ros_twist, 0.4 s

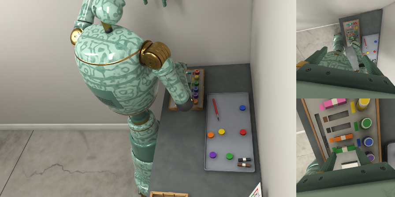R 301 -156 61, 15 7 -99, 41 -91 -1, 61. L 345 -48 637, 0 0 -100, 0 -100 0, 110. Base. Camera -741 -917 1390, 48 51 -72, 53 -82 -23

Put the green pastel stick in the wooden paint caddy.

right_twist: {linear: {x: 0.001, y: -0.001, z: -0.048}, angular: {x: 0.00, y: 0.00, z: 0.00}}
right_gripper: {position: 0.053}
left_twist: {linear: {x: 0.000, y: 0.000, z: 0.000}, angular: {x: 0.00, y: 0.00, z: 0.00}}
left_gripper: {position: 0.110}
cmd_vel: {linear: {x: 0.000, y: 0.000}, angular: {z: 0.000}}
